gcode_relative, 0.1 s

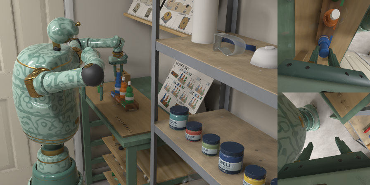R 267 -71 234, 1 -2 -100, 100 2 1, 74. L 273 507 174, 1 -1 -100, -84 -54 0, 29. Base. Camera 742 -1672 873, -14 93 -35, 99 15 0

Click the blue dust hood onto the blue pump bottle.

T2 G91 G1 X-0.3 Y0.5 Z0.0 A-0.4 B0.3 C0.0 S43.2
